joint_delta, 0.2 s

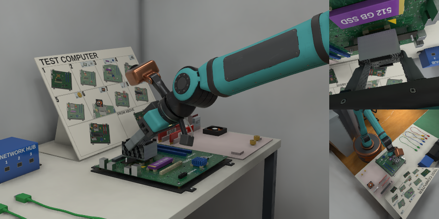R joints -20 0 112 19 22 -24, 740 276 62, 63 36 -68, -50 87 0, 56. Camera -272 720 388, 87 -45 -22, -46 -89 -1

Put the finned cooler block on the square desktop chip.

R499502503502496498490
